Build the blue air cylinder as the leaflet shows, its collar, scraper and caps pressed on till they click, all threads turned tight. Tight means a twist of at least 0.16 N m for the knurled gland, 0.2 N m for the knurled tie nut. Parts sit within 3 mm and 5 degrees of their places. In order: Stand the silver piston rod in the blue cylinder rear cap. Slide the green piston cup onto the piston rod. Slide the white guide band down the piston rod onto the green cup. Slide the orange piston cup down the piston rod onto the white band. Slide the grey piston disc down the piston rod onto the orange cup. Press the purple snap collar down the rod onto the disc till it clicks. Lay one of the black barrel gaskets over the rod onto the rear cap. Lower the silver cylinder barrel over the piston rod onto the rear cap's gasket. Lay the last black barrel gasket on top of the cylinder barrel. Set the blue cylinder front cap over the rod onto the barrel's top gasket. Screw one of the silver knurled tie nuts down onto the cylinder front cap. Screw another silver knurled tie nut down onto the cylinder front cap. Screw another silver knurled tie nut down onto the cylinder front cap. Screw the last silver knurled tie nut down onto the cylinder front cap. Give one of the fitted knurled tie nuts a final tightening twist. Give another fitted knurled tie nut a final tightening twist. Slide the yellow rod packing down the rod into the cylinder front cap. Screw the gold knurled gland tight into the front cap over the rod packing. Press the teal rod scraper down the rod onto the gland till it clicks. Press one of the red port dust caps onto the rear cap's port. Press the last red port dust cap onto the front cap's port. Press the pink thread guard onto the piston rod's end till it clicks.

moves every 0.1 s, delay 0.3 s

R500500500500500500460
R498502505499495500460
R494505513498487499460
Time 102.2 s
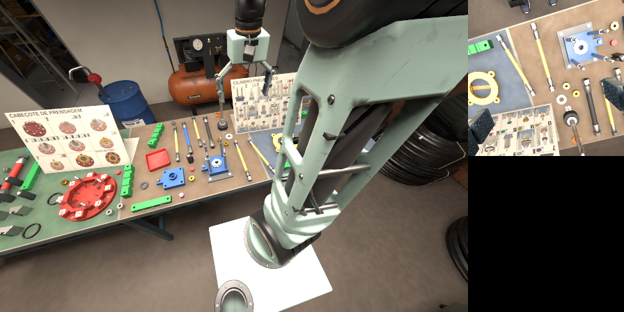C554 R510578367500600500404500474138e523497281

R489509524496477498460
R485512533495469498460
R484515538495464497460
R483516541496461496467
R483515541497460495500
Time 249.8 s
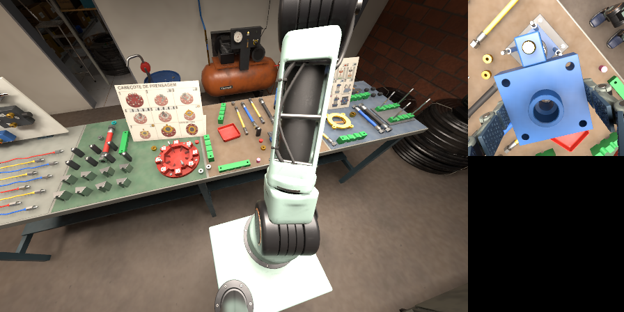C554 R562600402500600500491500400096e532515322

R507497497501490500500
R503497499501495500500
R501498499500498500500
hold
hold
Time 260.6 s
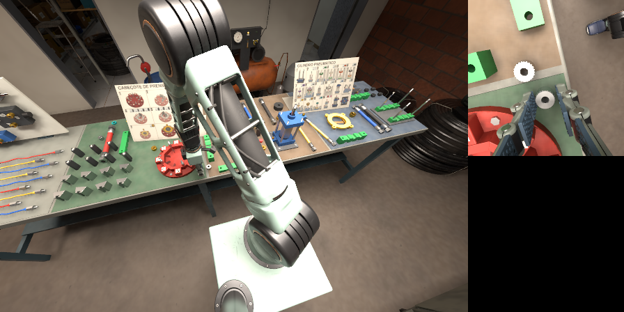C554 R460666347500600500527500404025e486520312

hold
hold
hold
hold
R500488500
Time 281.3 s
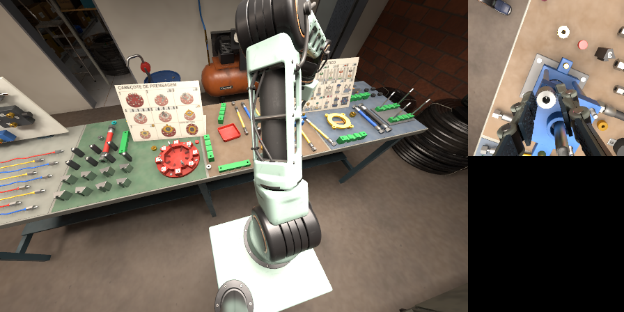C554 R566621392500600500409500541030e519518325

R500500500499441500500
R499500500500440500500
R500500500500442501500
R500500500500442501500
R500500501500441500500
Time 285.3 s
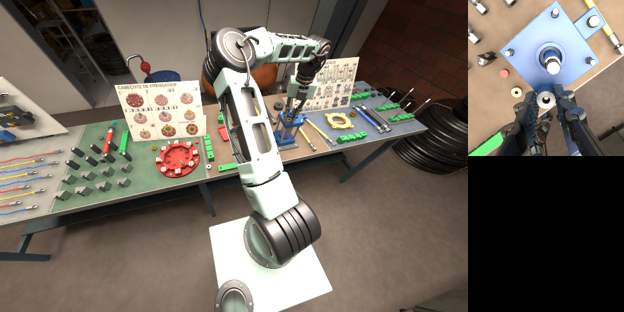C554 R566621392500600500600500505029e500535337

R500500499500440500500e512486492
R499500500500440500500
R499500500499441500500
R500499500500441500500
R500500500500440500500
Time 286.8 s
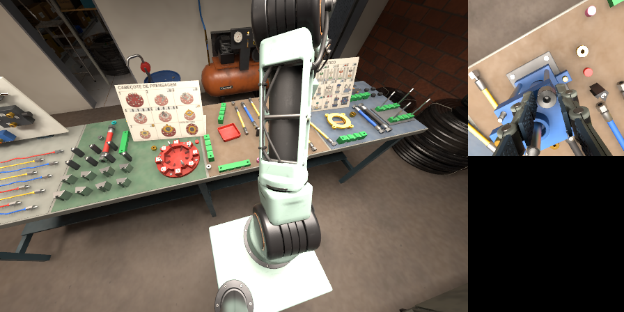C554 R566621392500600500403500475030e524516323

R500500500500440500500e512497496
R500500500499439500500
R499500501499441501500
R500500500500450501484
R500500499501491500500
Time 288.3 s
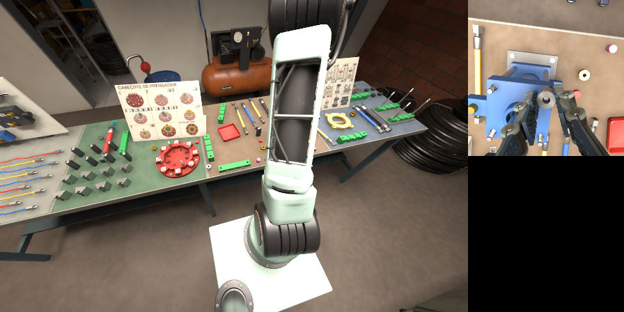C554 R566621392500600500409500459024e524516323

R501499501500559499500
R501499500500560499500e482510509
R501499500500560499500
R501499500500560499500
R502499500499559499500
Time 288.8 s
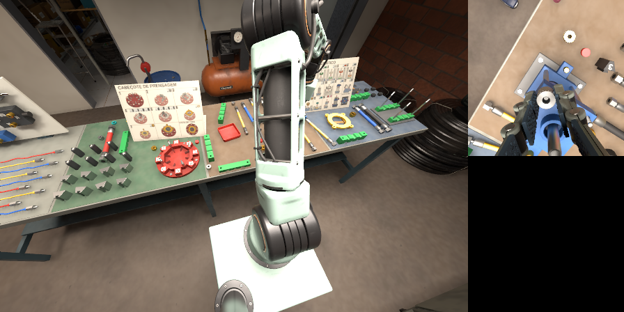C554 R566621392500600500422500563024e515520327

R502499500499560499500e483516511
R502499500500559499500
R502499500499559499500
R502499500499560499500e484518510
R502499499500559499500
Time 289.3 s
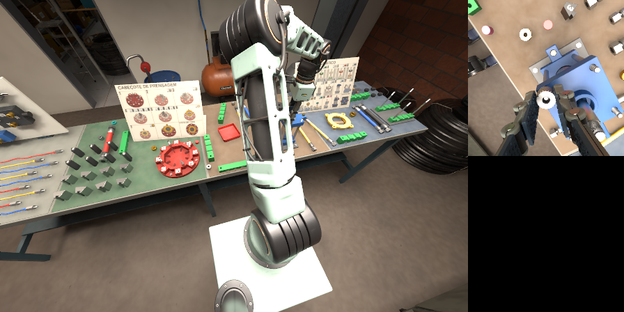C554 R566621392500600500522500598024e507527332

R502499499500560499500
R500500499500500500500e500500500
R500500500
hold
hold
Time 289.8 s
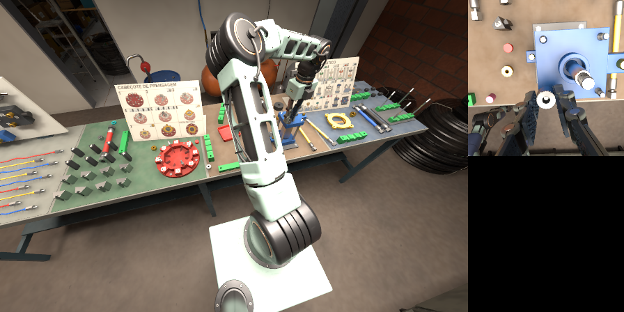C554 R566621392500600500594500534024e502533335

hold
R500500500500501500500
R500500500500514500500
R500500500500528500500
R500500500500531500500
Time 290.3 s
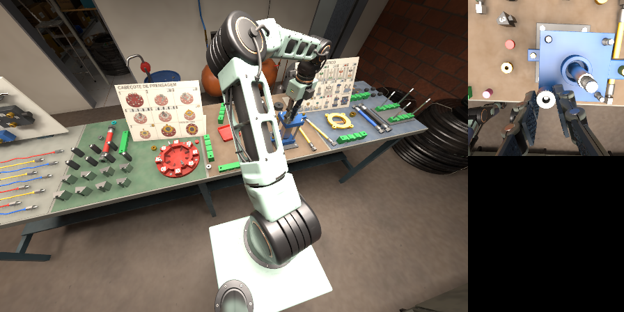C554 R566621392500600501584500554024e502532335

R500500500500529500500
R500500500500523500500
R500500500500518500500
R500500500500513500500e496507503
R500500500500509500500
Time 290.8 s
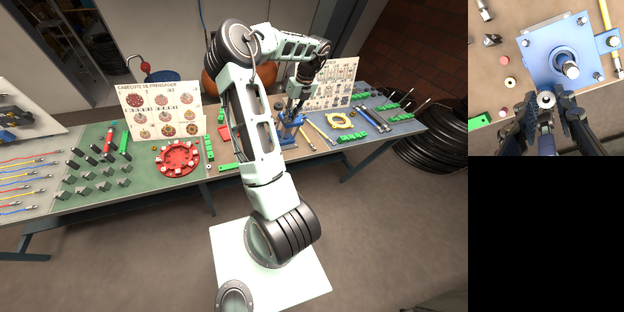C554 R566621392500600501600500509024e500535336

R500500500500505500500
hold
hold
R500500500500502500510
R500500500500502500506
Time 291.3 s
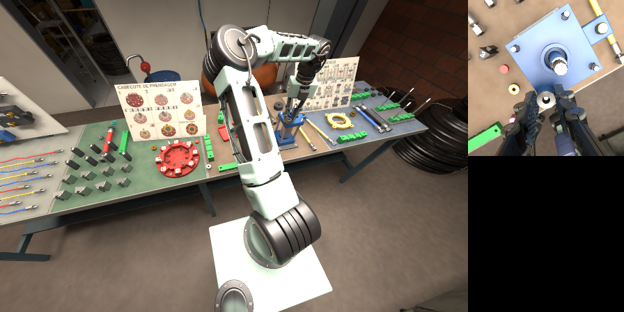C554 R566621392500600501600500496024e499537337

hold
hold
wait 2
R500488499
R500475500
R500461500
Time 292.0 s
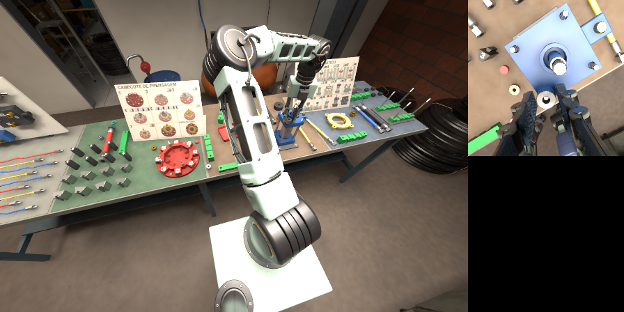C554 R566621392500600501600500495030e499537337

R497456499500496500540
R484471494500482500500e494483484
R469493489499467501500e484483478
R462510485499460500500e481483474
R461516485500458500500e482483472
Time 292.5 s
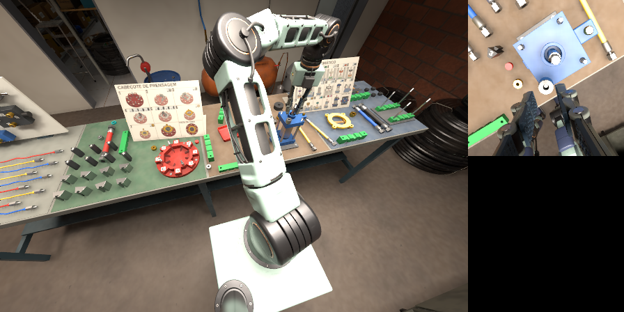C554 R565604391500600501600500500033e498529331

R461519484500457500500
R462519485499458500500
R461519485499457501500
R461518485499457501500
R461518484500457500500
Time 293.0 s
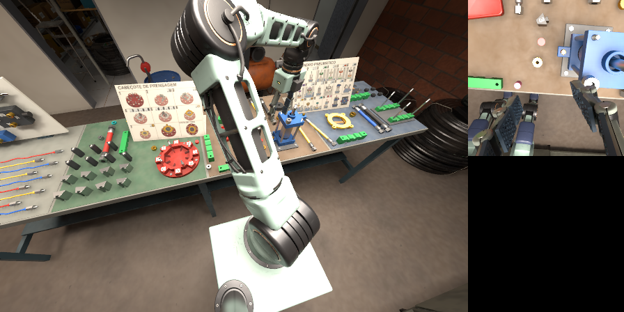C554 R545611383500600501573500569070e490520316

R461518484500457500500e498489477
R461518485500457501500e499491481
R462518485500458501500e502491484
R461519485499458500500e503492486
R461518485500458500500e503494488
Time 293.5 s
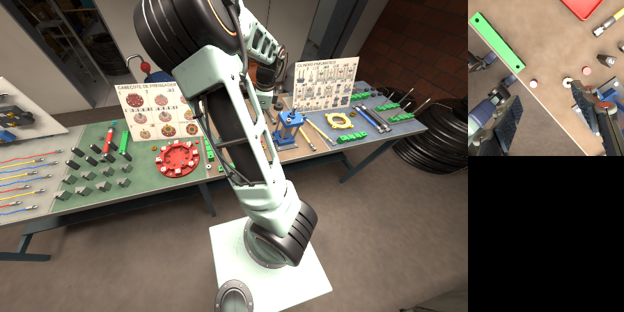C554 R523621375500600500500500600070e489513303

R461518485500458501500
R462518485500458501500
R462519485500457500500
R461519484500457501500
R461519484499457501500
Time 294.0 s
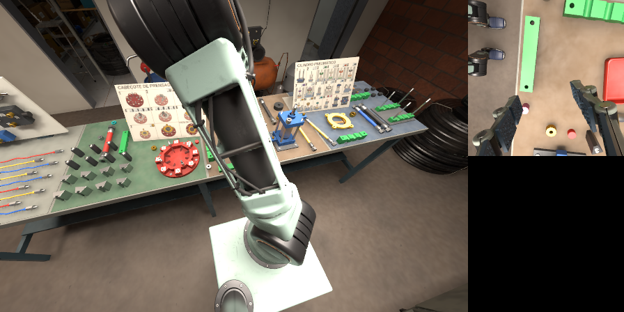C554 R502632367500600500428500569070e490510297

R462518485499458501500
R464517486500461501500e491504500
R467516487500464501500e491505500
R472513489500470501500
R479510492500476501500
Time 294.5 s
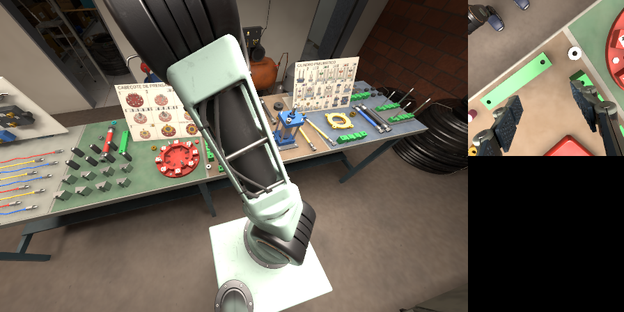C554 R481642358500600499400500496070e487511296

R485507494500483501500
R491504496500490500500
R496502499
hold
R500500500
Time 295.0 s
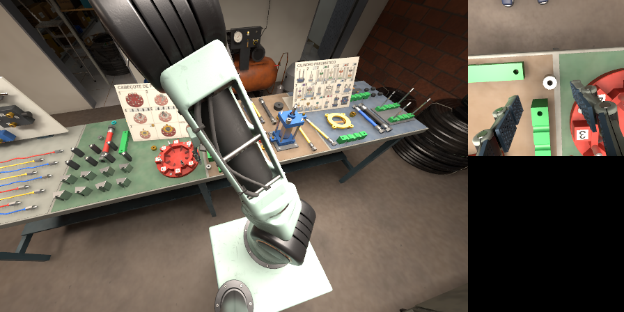C554 R469648353500600500412500452070e485513297

hold
R500500500500501500467
R500500500500508500500
R500501500500516500500
R500502500500525500500
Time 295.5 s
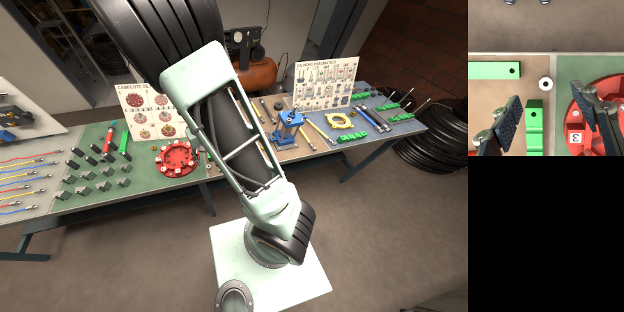C554 R469648353500600500413500450069e485513297

R501503500500532500500
R500503500500534500500
R500504500500532500500
R500507501501526500500
R501513501501519500500e488508501
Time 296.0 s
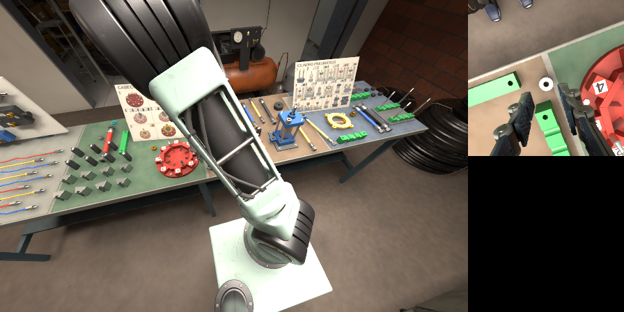C554 R469649353500600499400500497037e481514296

R500519500500510500500e488511507
R500523500e490512511
R500524500e492512513
R500523499e494511513
R500517499e496508510
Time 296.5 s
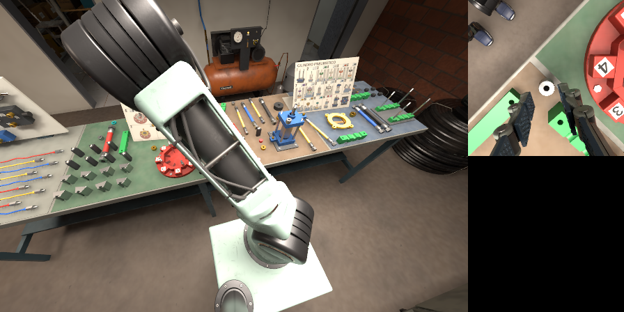C554 R469657353500600500404500526037e475520298

R500511500e497506507
R500505500e499503503
Re500501501
R500500500
hold
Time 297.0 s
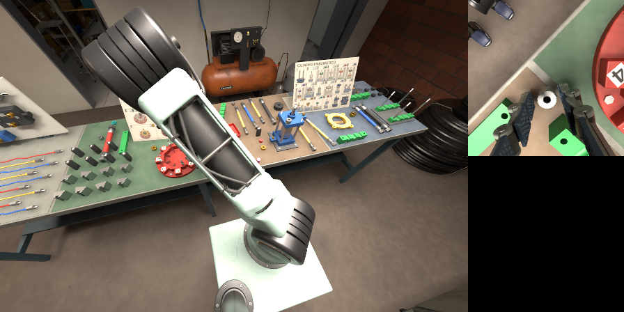C554 R469665353500600500403500526037e472524303

R500500500500500500476
hold
hold
hold
hold
hold
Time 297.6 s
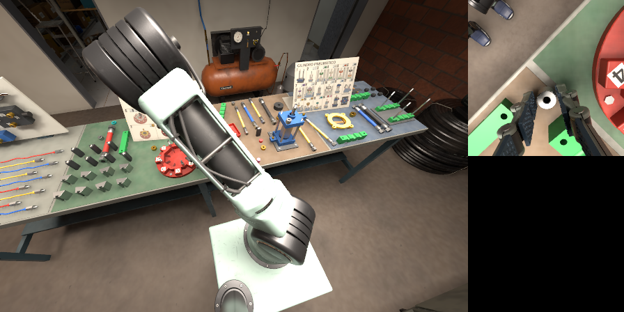C554 R469665353500600500403500526025e472524303

hold
hold
hold
hold
R500489500
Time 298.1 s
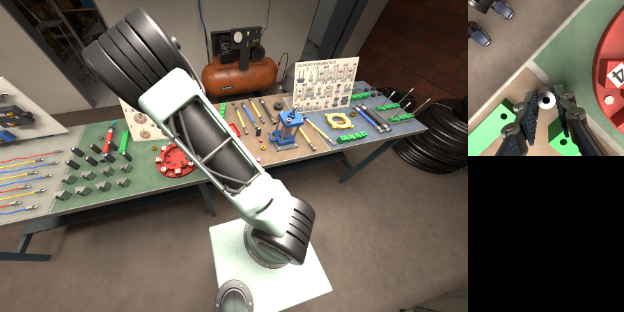C554 R469665353500600500403500526024e472524303

R501476501500499500500
R505463505500496500500
R510458511500491500500
R521465522500481500500
R532474532500473500500
R537481537499469500500e523496521
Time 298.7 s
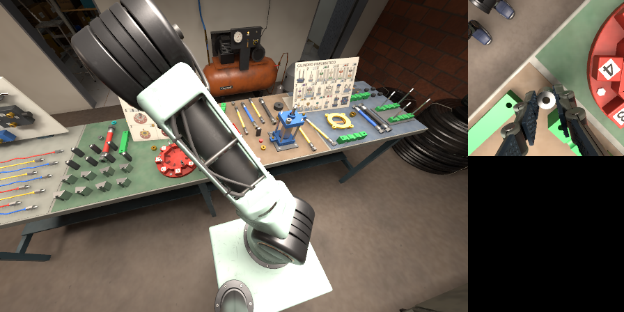C554 R470654355499600500402499522024e479516297

R538482537499468500500e521499521
R538482537500468500500
R537482537501467500500
R537483537501467500500
R537483537501468500500
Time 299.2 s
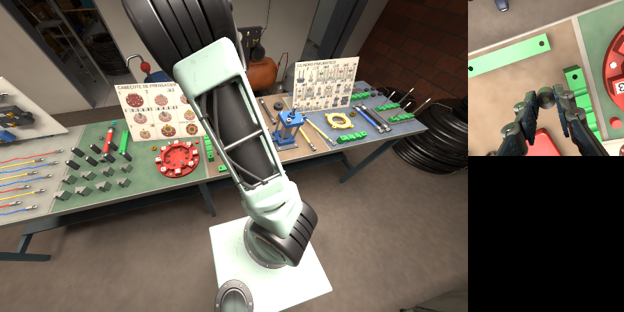C554 R488640373499600499405499469024e492514308

R538482538500468500500
R538482538500467500500
R538482538501467500500
R538482538501467501500e522512522
R537482537501467501500
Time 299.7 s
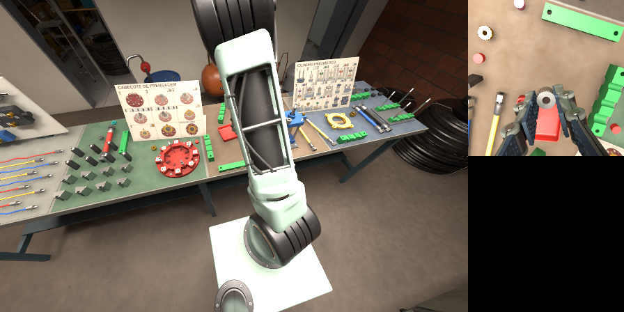C554 R508630393500600499440499420024e505516320

R539482538501466500500
R541482535501467500500
R543483532501468500500
R547485525501468500500
R551488517501470500500
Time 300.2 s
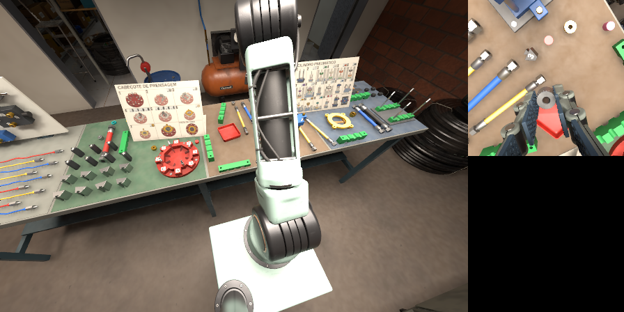C554 R529620413500600499498499400024e519525333

R554491505501474501500
R554494495501477501500
R551497489501481500500
R545498485501485499500e517495494
R537499486500489499500
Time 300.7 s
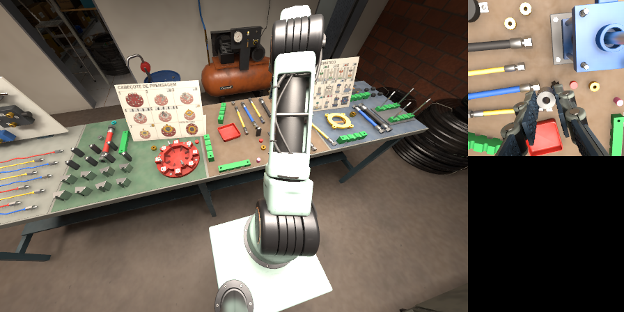C554 R557614422499600499550500414024e536532338

R528499489500492500500
R521501492500494500500
R513500495500496499500
R506500497
hold
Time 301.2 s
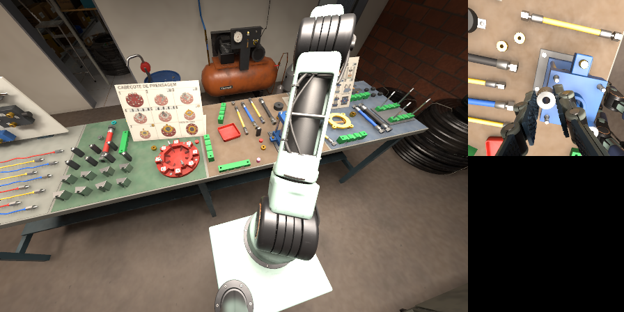C554 R577613416499600500569500427024e545530335

R500500500
hold
hold
hold
R499505500
R499510499501500500500
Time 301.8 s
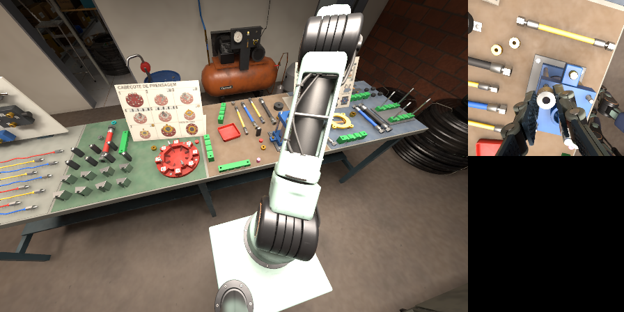C554 R580613415500600500571500429024e545530335

R499510499
R500507500
R500506501
R500507500
R500508500
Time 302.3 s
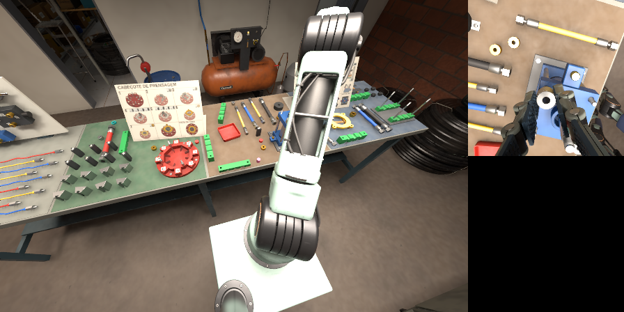C554 R579617414500600501571500429024e545530335

R500507500
R500504500
hold
hold
R500502500500524500500
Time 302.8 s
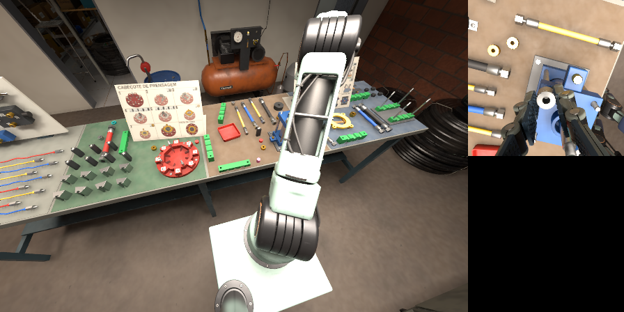C554 R579620415500600501571500429024e545530336

R500502500500549500500
R500502499500559500500
R500502499500559500500
R500502499500560500500e486503506
R499502499500559500500
R499502499500559500500
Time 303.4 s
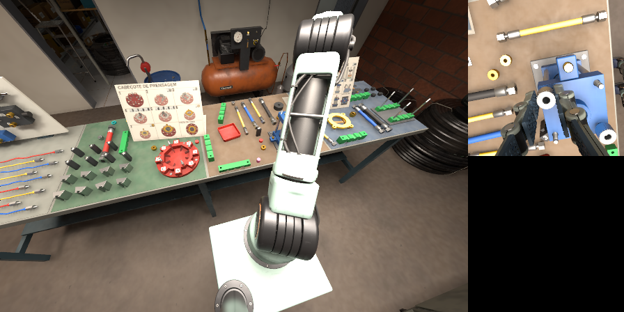C554 R579620414500600501510501401024e541531337

R499502499500557501500
R499502499500544500500
R499502499500529500500
R499502499500521500500
R499502499500520500500
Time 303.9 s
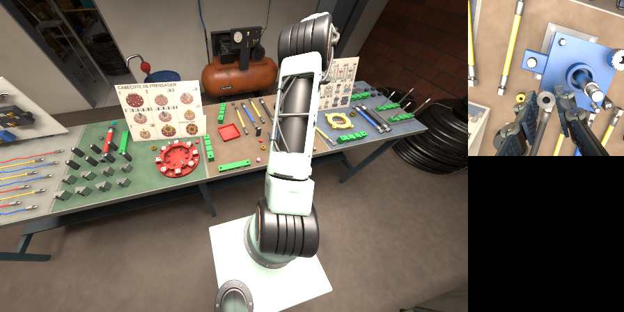C554 R579620414500600501419501441024e535533339

R499502499499520500500e494505504
R499502499499523500500
R499502499500536500500
R499502499500551501500
R499502499500559501500
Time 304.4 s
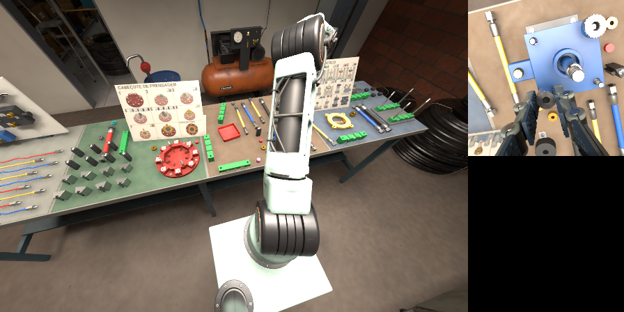C554 R579620414501600501402501478024e533534341

R499502500499559501500e488510507
R499502500500560501500
R499502500500560501500
R499502500500560501500
R500502500500558501500
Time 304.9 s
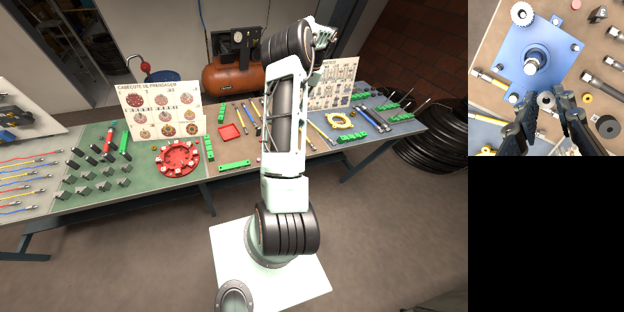C554 R579620414500600501426500567024e528537343

R500502500500559500500e491511506
R500502500500561500500
R500501500500559500500
R500501500500559500500
R501501500500560500500e493512506
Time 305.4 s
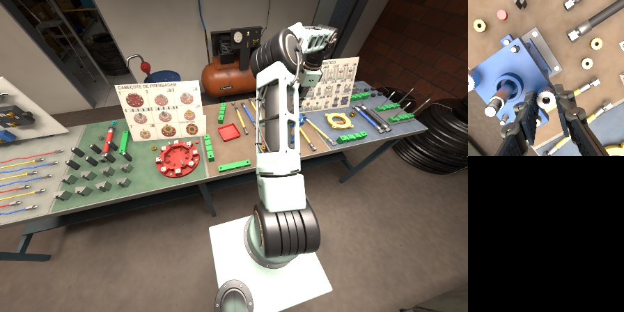C554 R579620414500600501527499596024e524542346

R501501500500559500500
R501501500500559500500
R501501500500555500500
R501501500500536500500
R501501500500514500500
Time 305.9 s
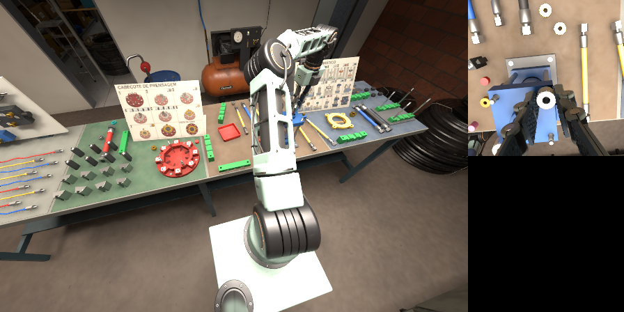C554 R579620415500600501598500521024e521547348

hold
hold
R500501500500475500510e500499500
R500501500500450500506
R500501500500440500500
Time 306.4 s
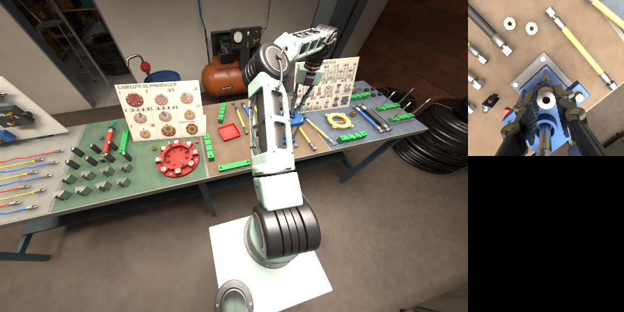C554 R579620415500600501598500478024e521548349

R500500499500441500500
R499499500500441500500e504492496
R499500500500440500500
R500500500500440500500
R500500499500440500500
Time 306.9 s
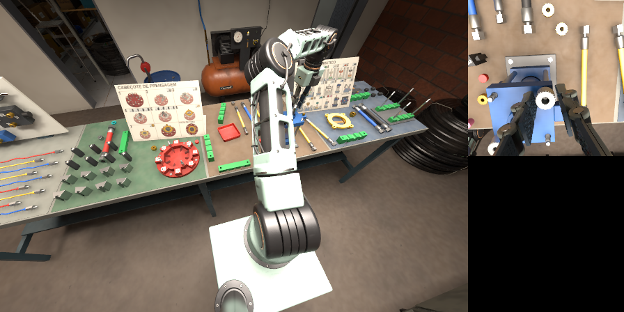C554 R579621414500600501577500564030e523544347

R499499499500441500500e505492495
R499500499500441500500
R500500500500440500500
R501500499500441500500
R501500499500440500500
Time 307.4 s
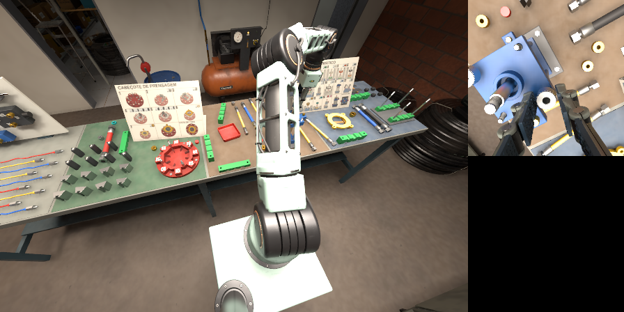C554 R579621414500600500477500597030e526539344

R500500500500439500500e507494495
R500500500500440500500
R500500500500440500500
R501500500500441500500
R501499500500440500500
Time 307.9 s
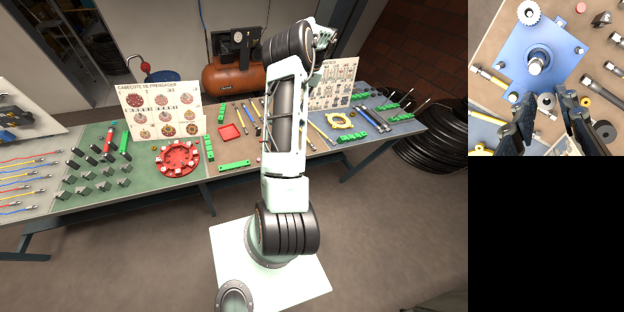C554 R579621414500600500402500521030e531535342

R500500500500440500500
R501500501500441500500e508497496
R501500501500441500500
R500500501500442500500
R500499501501440500500
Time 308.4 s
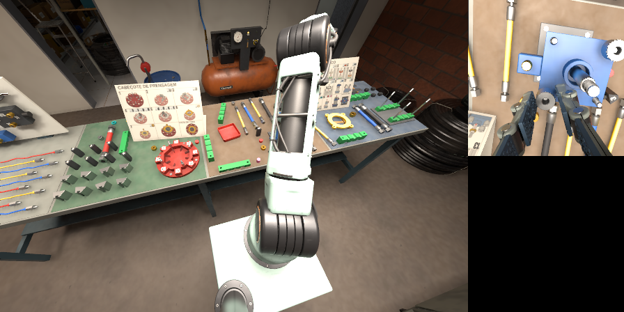C554 R579621414500600500438500422030e538532339

R500500500501448500484
R500500500500490500500
R500500500500535500500
R500500499500556500500e486503505
R499500499500559500500
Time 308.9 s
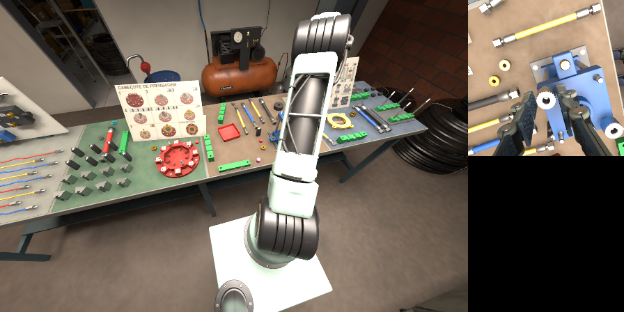C554 R579621414500600501530501405026e542531337

R499500499500560500500
R499500499500561500500
R499500499500560500500
R499500499500560500500e488506506
R499500499500560501500
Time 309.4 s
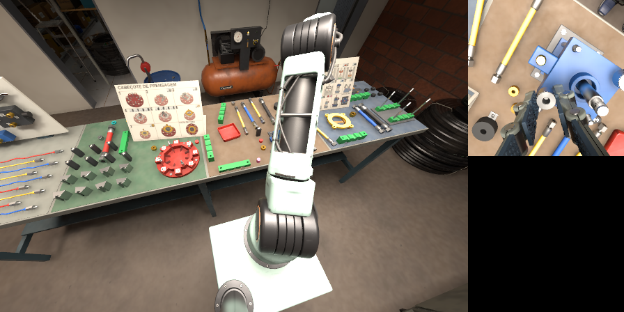C554 R579621414500600501434501425024e536533339

R499500499500560501500
R499500499500559501500
R499500500500559501500e489509507
R499500500500559501500
R499500500500559500500
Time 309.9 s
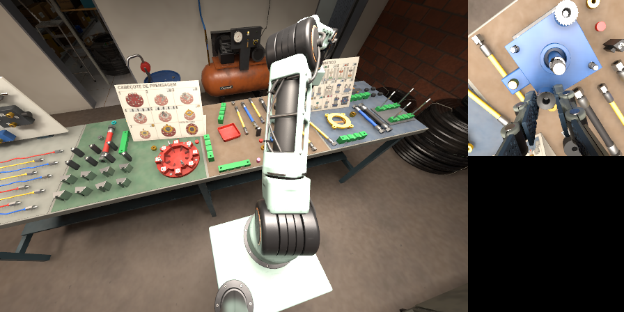C554 R579621414501600501404500527024e530535342

R500500500500559501500
R500499500500559501500
R500499500500560500500e491510506
R500499500500559500500
R500499500500559500500
